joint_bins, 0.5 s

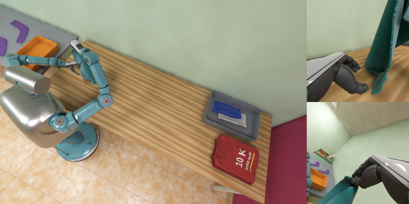R joints 101 16 -41 88 105 -56 -13, 487 76 472, 6 73 -68, 5 68 73, 0, tips 16 37 125, 22 52 126, 5 50 125. L joints 34 78 -41 127 53 -20 70, 482 209 80, 12 -70 -70, -99 -1 -16, 49, tips 16 -15 125, 21 -79 125, 4 -79 125. Torso joints 211. Base. Camera 200 -815 1296, 38 24 -90, 66 -75 8

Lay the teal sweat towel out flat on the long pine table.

128 128 128 128 128 128 128 0 128 128 128 128 128 128 128 128 128 100 123 145 149 79 116 169 136 128 128 128 128 128 128 128 128 128 128 128 128 128
